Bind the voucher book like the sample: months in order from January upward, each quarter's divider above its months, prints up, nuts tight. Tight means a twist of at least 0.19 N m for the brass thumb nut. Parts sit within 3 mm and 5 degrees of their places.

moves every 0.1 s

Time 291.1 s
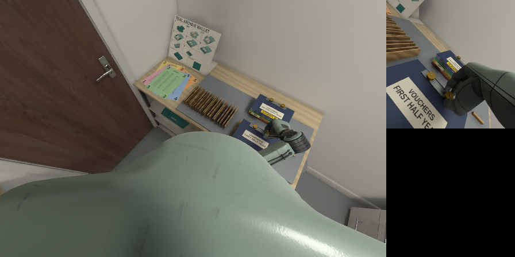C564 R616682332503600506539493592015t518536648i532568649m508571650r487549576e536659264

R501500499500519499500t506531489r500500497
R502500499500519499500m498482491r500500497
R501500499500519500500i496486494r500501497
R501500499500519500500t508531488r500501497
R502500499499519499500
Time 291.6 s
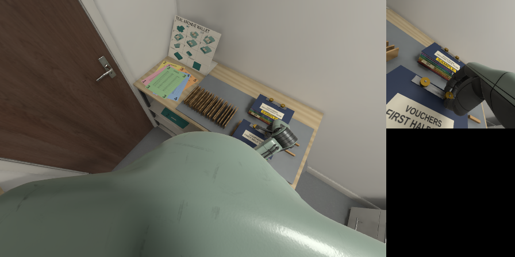C564 R616682332505600505569493572015t517536648i532569649m508571650r487550571e529661263

R502500498499520499500i496485494r500501497
R501500498500520500500
R502501498500519500500
R502501498499520500500t509531489m499480490r500502499
R502501497499520500500
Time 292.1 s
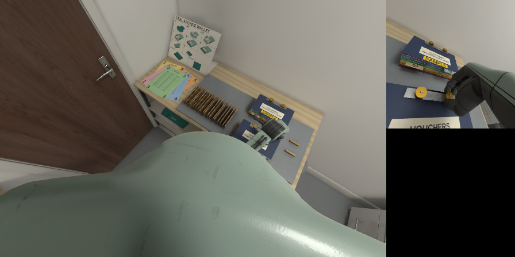C564 R616682332507600503590493544016t515536648i531567649m510573651r487551568e525662264

R501501496499520500500t512532488i497487495
R501501496499519500500
R501501496499513501500t514532488m495477488
R501501496499506501500
Rt516533488i497489495
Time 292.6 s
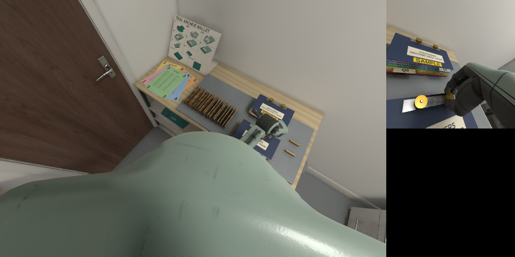C564 R616682333508600502596492525017t513535648i531566649m509576652r487552568e525661266

Rt517533488m497476488
R500499499500500500500
hold
Rt514533488i499492497m499473486
Rt504534488i498488496m500475489
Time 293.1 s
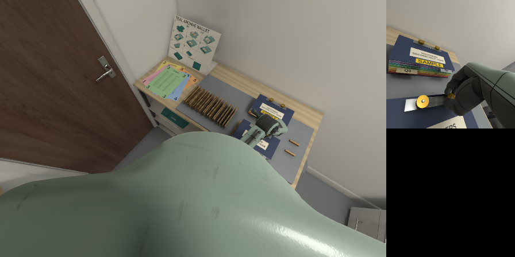C564 R615682334508600504595491528014t516536648i529560646m502577653r487552568e524662266

R502500495
hold
hold
hold
Rt506530489i499496498m500478490r500499500
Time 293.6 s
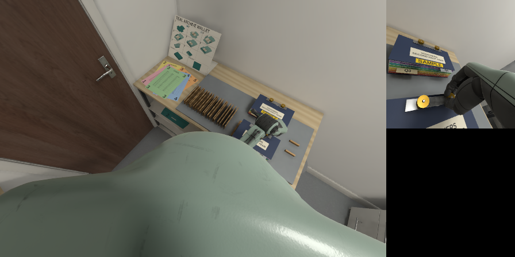C564 R615682334508600503596492527010t517537648i529557646m507576653r487552568e525662266

Rt505520494i500505501m500486493r500498503
Rt503503499i501512502m501500497r500497508
Rt503494500i502518503m501507498
Rt503492500i502518503m501506497r500499507
Rt501493500i501519502r500499505
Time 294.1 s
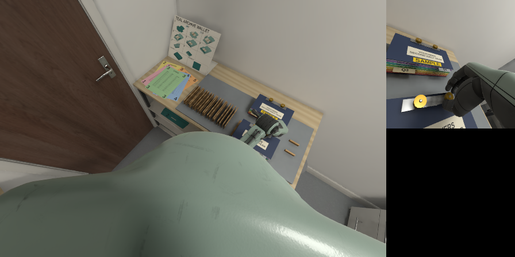C564 R616682333508600503596492526029t520531648i531576649m508581650r487549577e524662267

Rt500496500i500509501
R499500502t500499500i500503500r500500502
R499500501499499500500t499501500i500498500
R500499497499495501500m500499500
R501499495499491501500
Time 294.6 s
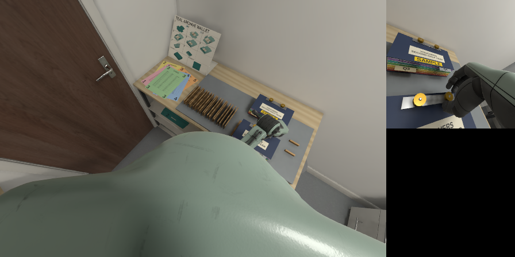C564 R616682332507600502595493531033t519530648i531582650m509582649r487548580e525661266

hold
R500500499
R500500500
hold
hold
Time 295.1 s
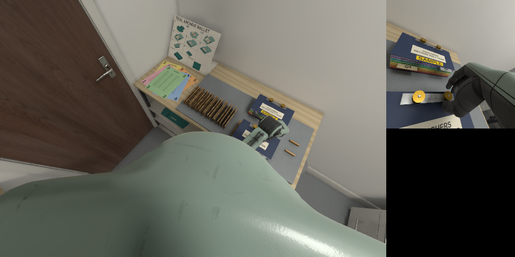C564 R616682332507600502594493534032t519530648i531582650m508581649r487548580e525662266

R500500500501492500500
R499500501501484500500
R499500500501482500500
R500500500501482500500
R501500500501483500500
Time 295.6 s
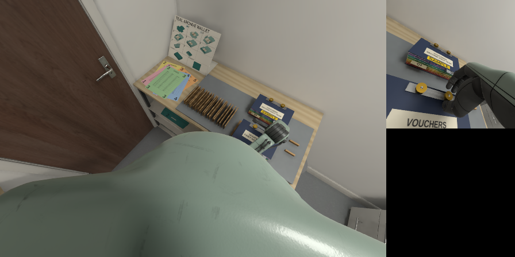C564 R616682332506600505580492559032t519530648i531582650m509581649r487548580e525662264

R500500500500483500500
R500500500500483500500
R500500500500483501500
R500499500500483501500
R500500500500484500500
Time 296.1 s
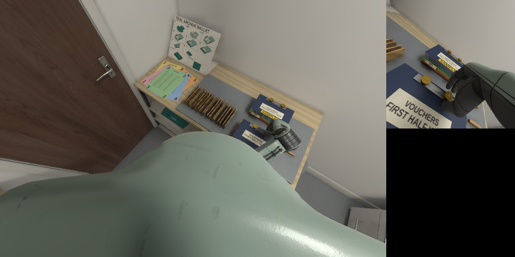C564 R616682332504600506557493582032t519530648i531582650m509581649r487548580e530661263

R500500500500484500500
R500499500501483501500
R500500500501483501500
R500501499500484500500
R500500500500484500500
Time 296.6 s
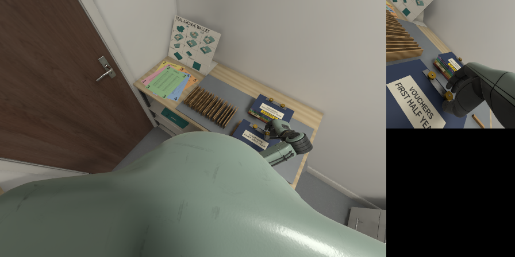C564 R615682332502600507528492596032t519530648i531582650m509581649r487548580e537659264

R500500500500484501500
R500499500500490501500
hold
hold
hold
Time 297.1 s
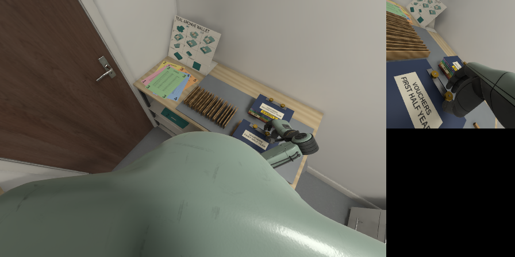C564 R615682332500600508516492598032t519530648i531582650m509581649r487548580e541657265

hold
hold
R500500501
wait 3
R500501500500499499500t500502500i500497500m500497500
R500502499t500504500i500496500m500496500
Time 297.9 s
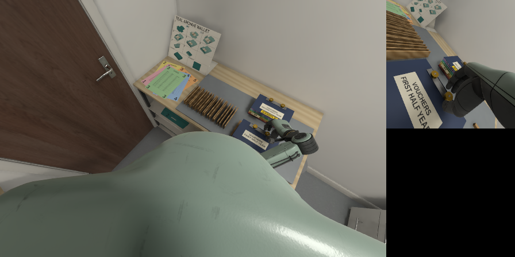C564 R615682332501600508515492599030t519531648i531580650m509580649r487548580e541657265

R500502499500499499500i500495500m500496500
Rt500503500i500495500m500496500
Rt500503500i500495500m500496500
R500501501500501500500t500503500i500498500m500496500
R500501500500508500500t500499500i500501500m500496500
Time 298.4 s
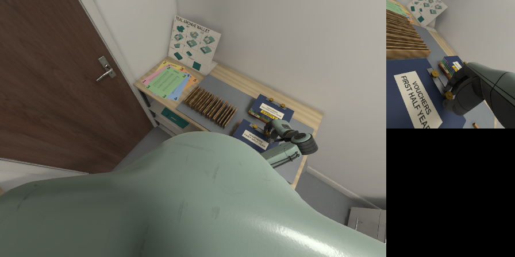C564 R616682332502600507517492598021t520534649i531575650m508574649r487548580e541657265

R499501500500515500500i500501500m500496500
R499501500500518500500t501500500i500499500m499500500
R499501500499519500500t501513497i499493498m499496498r500500498
R499501500499519500500t503525493i498487496m499489495r500500496
R500500500500518499500t504533488i498484494m499484492
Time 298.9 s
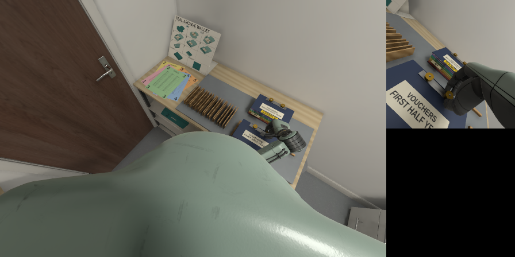C564 R615683332503600506549493587017t518537648i531572649m508572649r487549577e533660264

R500500501500518499500r500500496
R500500501500519499500t506532488i497485495m499485493r500500497
R501500501500519499500r500500497
R501500500500519500500t508528490i497488496m500486494r500501497
R501500500500519500500t509530489m500485493r500501497
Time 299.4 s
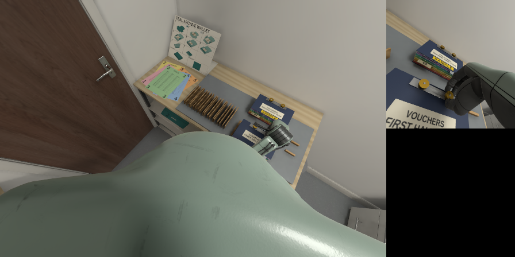C564 R616682332506600504576493564015t514537648i531570649m508572650r487549572e527662263

R501500499500519499500t511531488i497487495m500483492r500501497
R501500499500519499500t512532488i497488495r500501497
R501500499500518500500
R501500499499511500500
Rt516532488i498489496m497480490r500501499
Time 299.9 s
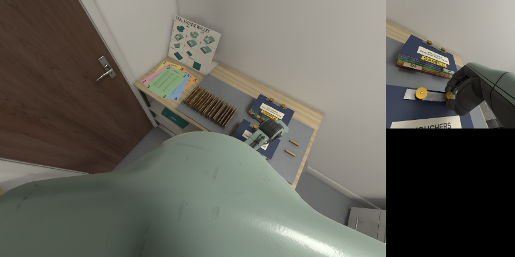C564 R616682332508600502590492543015t511537647i530569648m510574651r487550568e524662264

R501500498500502501500
Rt518532488i498490496m497479490
hold
R500500500500500500500t519533487m497479489
hold
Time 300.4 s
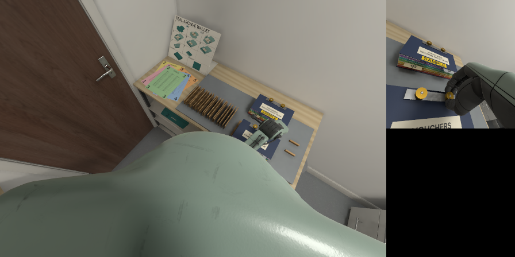C564 R615682333508600504590491543016t513537648i530569649m509575651r487551568e524662264

hold
hold
R500500500500500500500t518533487m498478489
hold
hold
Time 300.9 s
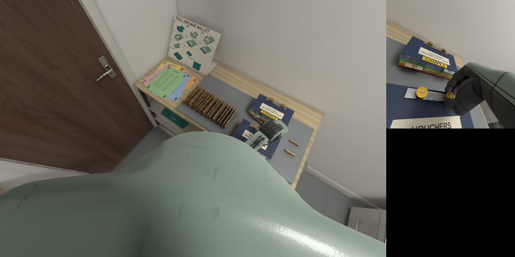C564 R615682333508600505589491545016t516537648i530569649m508575651r487551568e523662264

hold
Rt512531488m498479490
Rt501514496i499495498m499490495
Rt495498500i500501500m501500500
Rt495497500m501501500
Ri500501500
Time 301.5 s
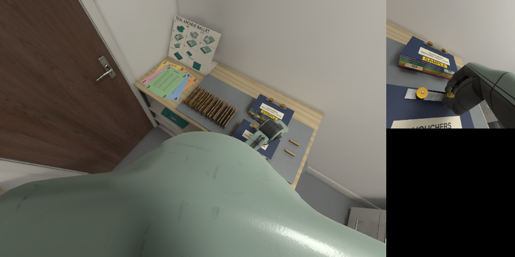C564 R615682333508600504589491544016t523537648i530570649m508575651r487551568e524662264

Rt497498500i500501500m500502500
Rt498498500i500502500m500502500
Rt498495500i500506500m500506500r500499501
Rt498493500i500509500m500506499r500498506
Ri500508501m500504499
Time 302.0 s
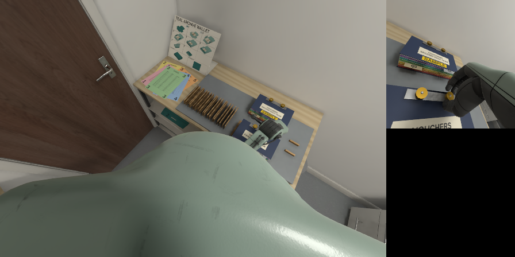C564 R615682333508600504590491544029t519531648i530576649m508581651r487550570e524662264

Rt499496501m500501499r500499507
R500500499499498501500r500499506
R501499498498492501500t500498501r500499505
R502499498499491500500
Rt501502500
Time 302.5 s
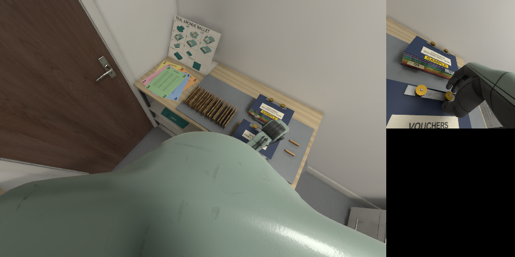C564 R615682332507600503586493550036t518527649i530581650m508582650r487548579e525662264

Rt501503500r500500501
Rt501503500i500501500
hold
R500497500t500497500i500505500m500504500
R500492500t500494500i500506500m500506500
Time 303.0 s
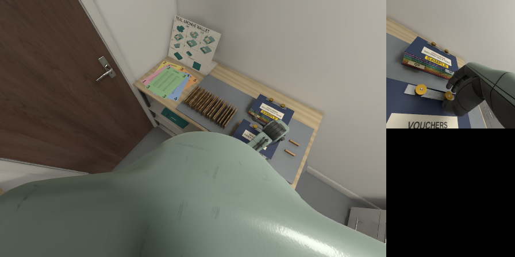C564 R616682332507600503585492552034t519529649i530583650m508583650r487548580e525662264

R500485500
R499478499
R498472493501497499500
R496468485503494497500
R493469476505492495500
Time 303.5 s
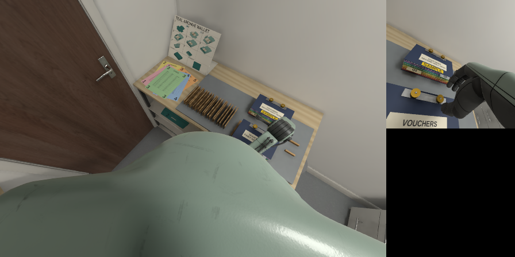C564 R615669329509599506583489555045t519524649i530588650m508588650r487548580e527661264

R490472469507489493500
R489478466508487493500
R489483466508487493500
R490488469507488493500
R492491473506490494500
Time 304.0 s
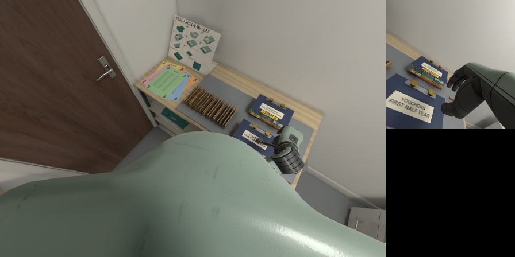C564 R609657312520595523565470569045t519524649i530588650m508588650r487548580e517664254

R494494478504492495500
R495496483503494496500
R497498489502496498500
hold
R500500500
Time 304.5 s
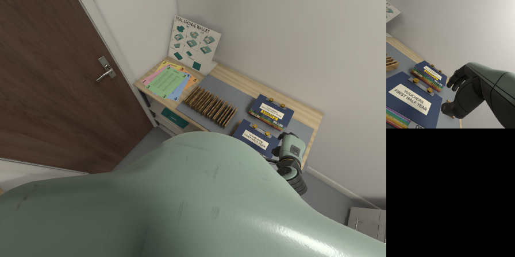C564 R607654305524592530556461574045t519524649i530588650m508588650r487548580e513664252

hold
R500500500
hold
hold
hold
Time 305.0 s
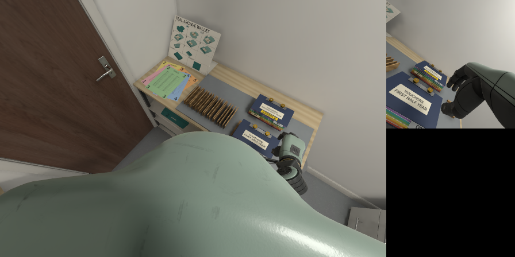C564 R607654305523592530556462574045t519524649i530588650m508588650r487548580e513664252

hold
hold
hold
hold
hold
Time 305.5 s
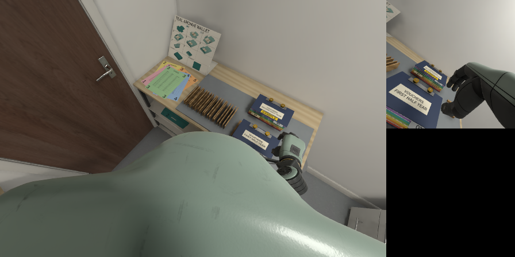C564 R607654305523592530556462574045t519524649i530588650m508588650r487548580e513664252

done
